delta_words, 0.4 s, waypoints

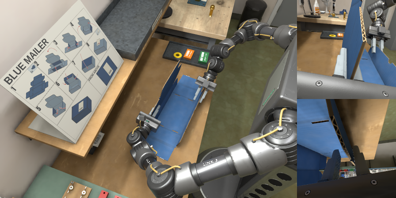R 278 1010 742, -41 68 -61, 88 12 -46, 25. L 44 926 632, 47 -1 88, 88 12 -46, 2. Base. Camera 1073, 0 80 59, 100 0 0

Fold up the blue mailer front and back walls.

R right 35 up 24 away 16 tipaway 5 tipleft 11 open 1 L down 1 tipaway 0 close 2 B500500500
